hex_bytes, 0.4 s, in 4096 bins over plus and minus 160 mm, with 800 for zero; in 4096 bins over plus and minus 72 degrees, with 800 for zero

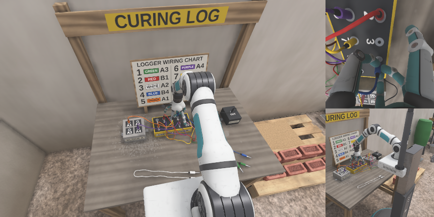R 107 893 694, 6 100 -4, 67 -1 75, 8, tips 0 -13 133, 90 -30 144, 6 7 130, -7 12 133, -90 -29 144. Base. Camera 976, 0 76 64, 100 0 0

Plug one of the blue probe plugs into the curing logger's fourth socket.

7E57FC7757FE83B802E128006FF8978EC7B776A88A8C588176E8C288371A7B176E800800800
